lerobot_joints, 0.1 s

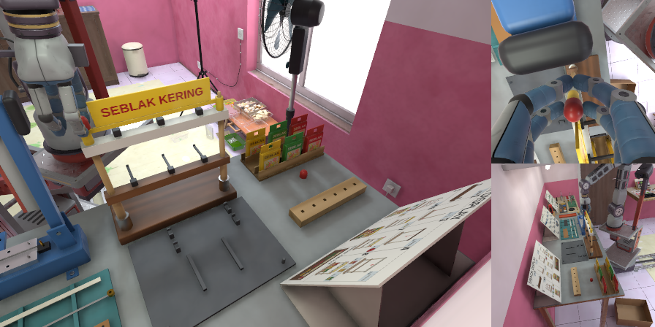R joints 31 -10 129 -5 63 -158, 529 -176 321, -7 -5 -100, -63 78 0, 0, tips 18 -6 146, 18 7 146, -18 18 145, -18 -18 146. Torso joints 415. Base. Camera 946 -460 572, -24 73 -64, 95 32 1
{"j1.pos": 31.4, "j2.pos": -10.2, "j3.pos": 129.3, "j4.pos": -5.2, "j5.pos": 62.8, "j6.pos": -158.0, "grip.pos": 0, "thumb_x.pos": 18.2, "thumb_y.pos": -6.2, "thumb_z.pos": 145.9, "index_x.pos": 18.4, "index_y.pos": 6.8, "index_z.pos": 146.2, "middle_x.pos": -18.4, "middle_y.pos": 17.6, "middle_z.pos": 145.4, "ring_x.pos": -18.4, "ring_y.pos": -17.5, "ring_z.pos": 145.7, "t1.pos": 415.0, "forward.pos": 0.0, "left.pos": 0.0, "turn_left.pos": 0.0}

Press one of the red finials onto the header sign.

{"j1.pos": 31.3, "j2.pos": -10.1, "j3.pos": 129.3, "j4.pos": -5.3, "j5.pos": 62.8, "j6.pos": -157.9, "grip.pos": 0, "thumb_x.pos": 18.2, "thumb_y.pos": -5.2, "thumb_z.pos": 144.9, "index_x.pos": 18.4, "index_y.pos": 3.8, "index_z.pos": 145.2, "middle_x.pos": -18.4, "middle_y.pos": 14.8, "middle_z.pos": 144.7, "ring_x.pos": -18.4, "ring_y.pos": -14.5, "ring_z.pos": 145.2, "t1.pos": 415.0, "forward.pos": 0.0, "left.pos": 0.0, "turn_left.pos": 0.0}
